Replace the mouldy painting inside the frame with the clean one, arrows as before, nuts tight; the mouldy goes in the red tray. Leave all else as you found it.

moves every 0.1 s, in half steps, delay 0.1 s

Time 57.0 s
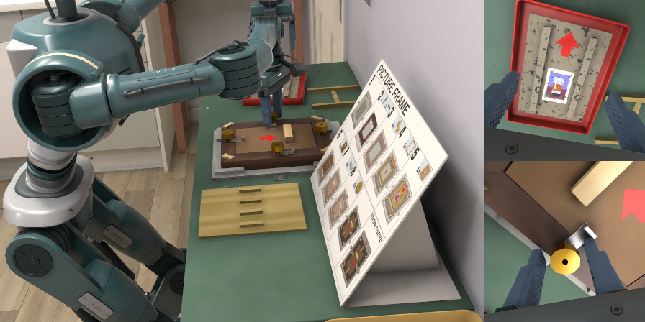C527 R506656598500600499449500414032e489598525 L511638677500600500599500487091e440593698

hold
hold
R501500502500504500500
R501500502500520500500
R500500500502542499500
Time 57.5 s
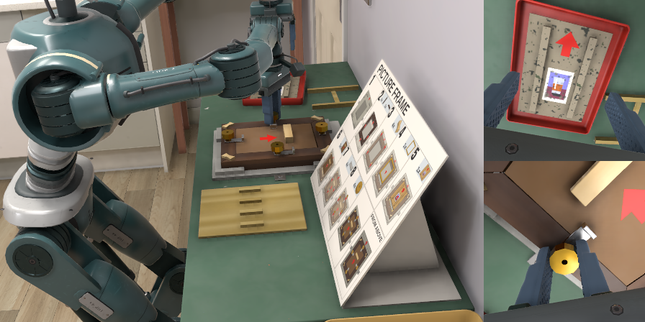C527 R506656598500600499444499417026e489598526 L511638677500600500599500487091e440593698

R500500500502572499500
R500500500499596498500
R501500502499608498500
R501500502500610497500
R503500500500610497500e499484498
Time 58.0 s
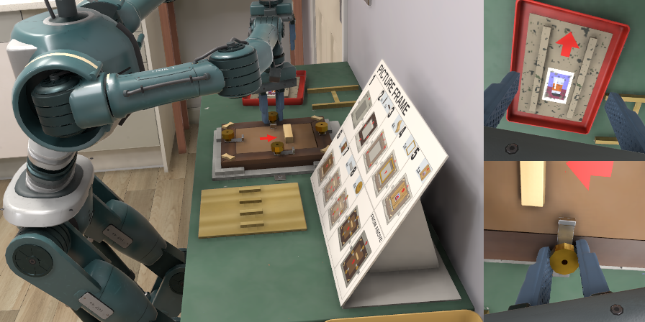C527 R506656598499600500400499498026e489597526 L511638677500600500599500487091e440593698

R503500500499606496500
R503500500499586496500
R503500500499560496500
R503500500500532497500
hold
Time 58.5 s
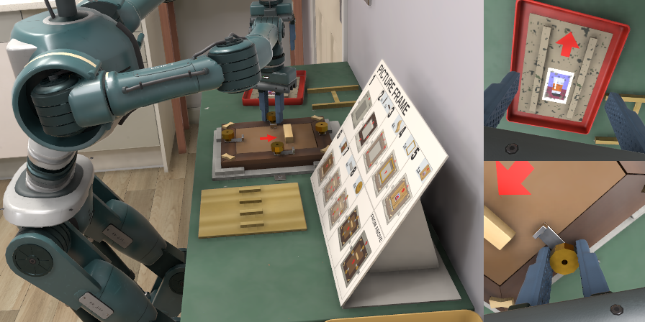C527 R506656598499600500414499552026e488595526 L511639677500600500599500487091e440593698

hold
R503500500499502498510
R503500500499502498509
hold
hold
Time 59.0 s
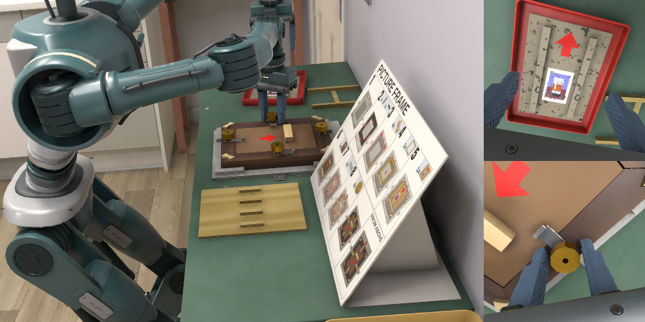C527 R506656598499600500415500553035e488595526 L511639677500600500599500487091e440593698

R500496500
R500482500
R499466496499504498520
R499466478499522498500
R499478454500538500500
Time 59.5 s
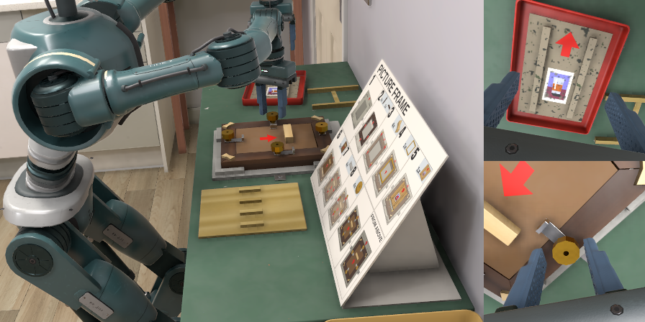C527 R506650597500600499419501559050e488591524 L511639677500600500599500487091e440593698

R503490417500536500500
R502496386500524500500
R500500372500512500500
R500502375
R501508397
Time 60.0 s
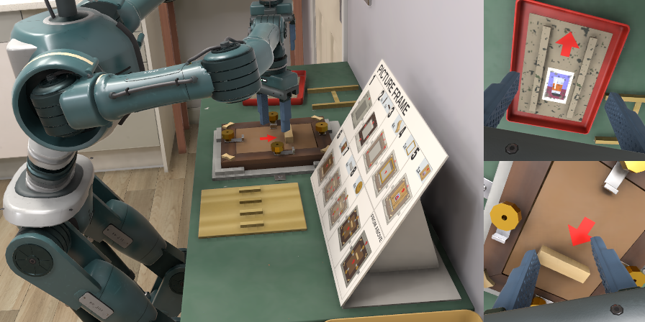C527 R507649565501600500432501574055e487590496 L511638677500600500599500487091e440593698

R500514424500498503500
R501528460500496503500
R501536487498488501500
R499528498500458500500
R500510500500426500500
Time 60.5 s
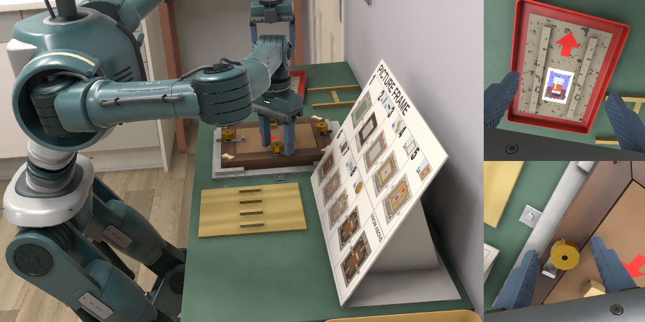C527 R507655558500600500422500563055e485594486 L511639677500600500599500487091e440593698

R500502500500404500500
R501500502501392502500
R501500502501386502500
R500500500500386500500e500500500
R500500500500386500500
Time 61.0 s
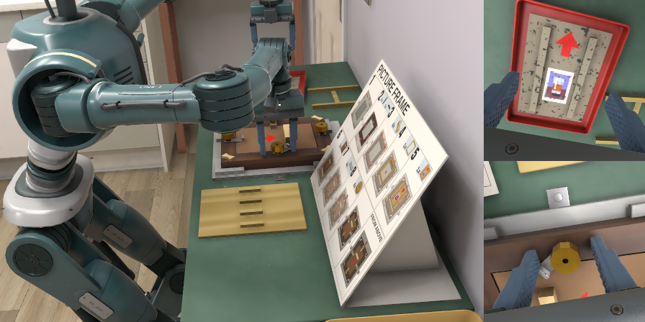C527 R507655558500600500404500471055e485595486 L511638677500600500599500487091e440593698

R500500500501388502500
R500500500501408502500
R500500500500434500462
R500500500500464500500
hold
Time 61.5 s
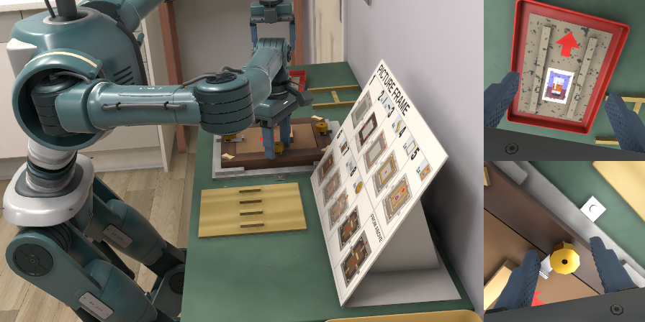C527 R507655558500600500448500414044e485597486 L511639677500600500599500487091e440592698

hold
hold
hold
R500500500500504500500
R500500500500520500500
